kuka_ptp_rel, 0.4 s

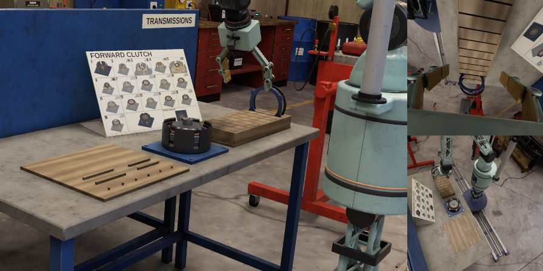R joints -7 35 140 -76 27 -9, 530 -88 175, 2 -45 -89, 100 3 1, 156. Torso joints 241. Camera -522 1673 535, 55 -79 -27, -81 -59 8

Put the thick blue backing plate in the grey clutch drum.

PTP_REL {A1 11.26, A2 -2.70, A3 -0.67, A4 7.09, A5 -9.17, A6 -17.93}
